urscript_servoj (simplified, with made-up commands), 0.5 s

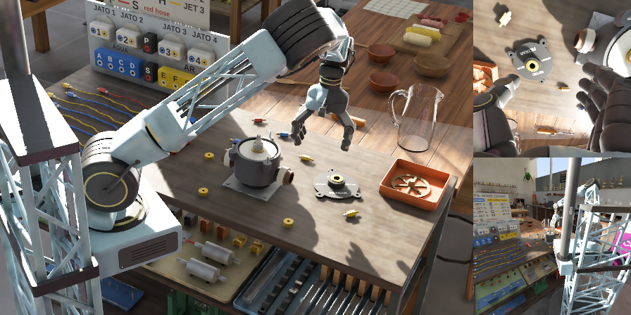R joints 28 48 56 99 -44 59 -88, 730 118 987, -2 2 -100, -65 76 3, 106, tips 0 -70 176, 30 60 178, 0 59 178, -30 60 178. Torso joints 518. Base. Camera -321 -1158 2010, 43 71 -56, 87 -50 4
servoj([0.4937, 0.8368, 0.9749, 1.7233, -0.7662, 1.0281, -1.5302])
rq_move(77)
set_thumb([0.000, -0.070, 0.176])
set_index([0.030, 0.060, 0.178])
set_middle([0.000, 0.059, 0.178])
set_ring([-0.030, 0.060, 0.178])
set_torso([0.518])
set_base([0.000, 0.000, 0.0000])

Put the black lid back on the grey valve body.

servoj([0.4793, 0.9976, 0.9408, 1.6106, -0.9144, 1.0308, -1.8897])
rq_move(127)
set_thumb([0.000, -0.052, 0.176])
set_index([0.030, 0.045, 0.178])
set_middle([0.000, 0.045, 0.178])
set_ring([-0.030, 0.046, 0.178])
set_base([0.000, 0.000, 0.0001])
